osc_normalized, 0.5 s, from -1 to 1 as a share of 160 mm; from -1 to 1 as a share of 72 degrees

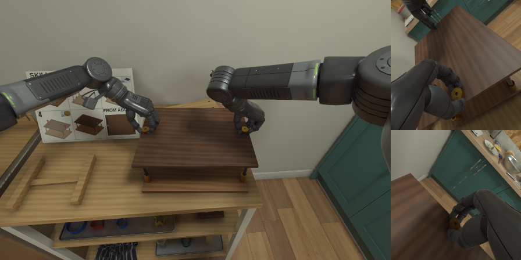R 538 -165 690, 1 0 -100, 27 -96 0, 17, tips 13 31 124, 23 63 125, 5 63 124, -10 43 56, -22 42 51. L 536 171 689, 0 -1 -100, 3 100 0, 17, tips 16 -30 124, 24 -62 125, 6 -63 125, -10 -42 56, -22 -42 51. Base. Head 0 44. Camera 75 1 1129, 72 0 -69, 0 -100 0

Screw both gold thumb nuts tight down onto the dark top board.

[0.000, 0.000, 0.000, 0.002, 0.000, 0.131, 0.61, -0.048, -0.129, 0.039, 0.005, 0.064, 0.021, -0.001, 0.049, 0.021, 0.000, 0.000, 0.000, 0.000, 0.000, 0.000, 0.003, 0.004, -0.006, 0.001, 0.000, 0.065, 0.60, 0.005, 0.118, 0.039, 0.011, -0.068, 0.020, 0.002, -0.067, 0.025, 0.001, -0.001, -0.003, 0.000, 0.000, 0.000, 0.000, 0.000, 0.000, 0.000, 0.000]
